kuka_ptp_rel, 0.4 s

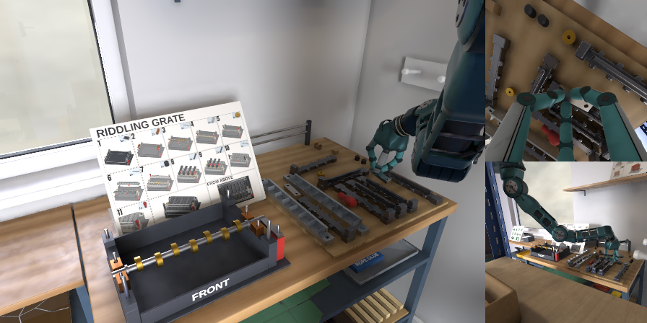R joints 35 34 61 47 -66 116, 590 -235 71, 23 8 -97, -91 -34 -24, 13, tips 0 -12 150, 14 8 151, -14 8 151. Torso joints 720. Base. Camera -205 324 562, 87 -15 -46, -18 -98 -1

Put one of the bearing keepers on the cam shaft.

PTP_REL {A1 0.21, A2 0.13, A3 -0.31, A4 0.12, A5 0.00, A6 -0.35}
GRIP(0.0)
